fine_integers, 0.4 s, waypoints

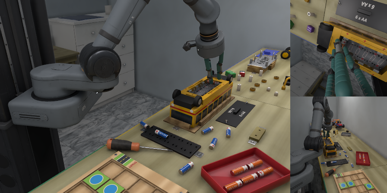R 585 312 117, 21 38 -90, 53 -82 -22, 28. Base. Camera 467 -644 461, -16 89 -42, 98 17 0
58510,31230,11722,-26904,-7277,-4391,2845,0,0,0

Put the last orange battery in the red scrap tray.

58193,30595,11937,-26873,-7268,-4427,2848,-7,-11,-3
